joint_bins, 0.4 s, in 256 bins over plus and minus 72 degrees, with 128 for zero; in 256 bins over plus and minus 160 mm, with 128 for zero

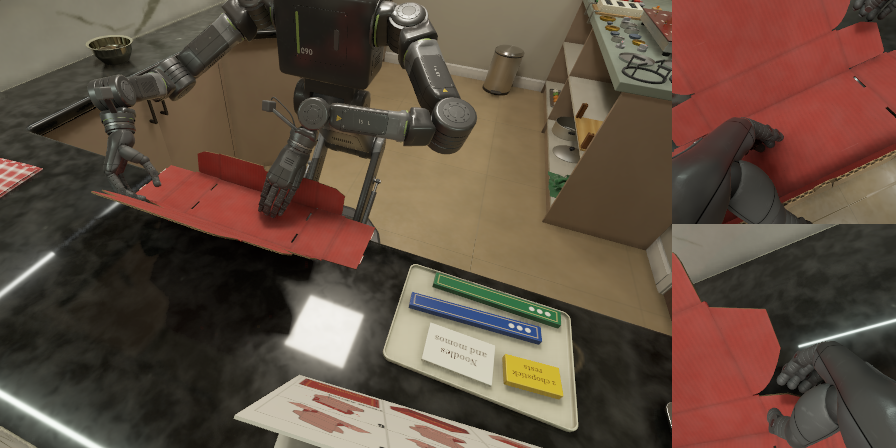R joints 52 34 -32 80 63 -69 67, 615 -179 89, 1 79 -62, 86 -32 -40, 31, tips 16 29 122, 21 73 124, 4 77 124, -13 80 122, -27 82 109. L joints 69 36 -79 113 47 -72 84, 451 40 31, -15 -31 -94, -99 1 15, 96, tips 16 8 123, 21 -106 124, 4 -106 125, -13 -107 121, -28 -104 102. Torso joints 290. Base. Camera 1055 417 621, -67 -23 -71, -37 93 4

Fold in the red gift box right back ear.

125 135 120 141 110 129 123 133 127 105 133 128 140 129 128 133 129 128 129 128 128 128 128 128 128 128 128 128 128 128 255 128 128 128 128 128 128 128 128 128 128 128 128 128 128 128 128 128 128 128
